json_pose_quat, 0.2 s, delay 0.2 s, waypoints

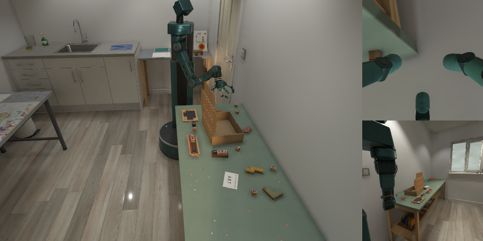R 233 463 82, -6 70 -71, -72 46 52, 56, tips 0 -37 152, 31 18 153, -32 18 153. Base. Camera 1967 307 929, -82 -13 -55, -15 99 -1
{"arm": {"position": [0.233, 0.463, 0.082], "rotation": [0.121, -0.375, 0.846, 0.359], "gripper": 0.056, "thumb": [0.000, -0.037, 0.152], "index": [0.031, 0.018, 0.153], "middle": [-0.032, 0.018, 0.153]}, "base": [0.000, 0.000, 0.000]}

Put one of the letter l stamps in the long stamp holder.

{"arm": {"position": [0.246, 0.470, 0.080], "rotation": [0.134, -0.436, 0.837, 0.302]}}
